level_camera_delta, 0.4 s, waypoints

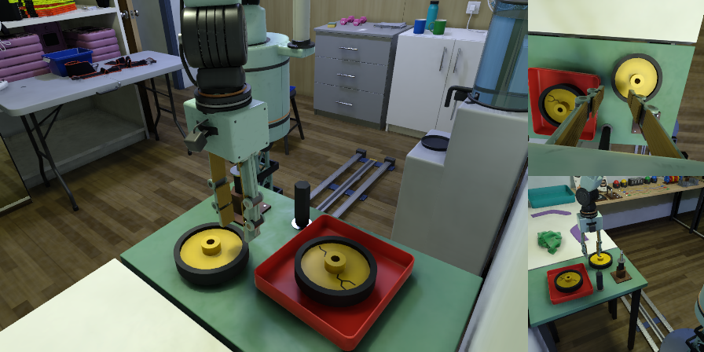R -69 435 543, 1 100 -1, -73 1 69, 60. Camera 553, -2 53 85, 100 5 0

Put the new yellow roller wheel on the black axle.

R439521516501500501500
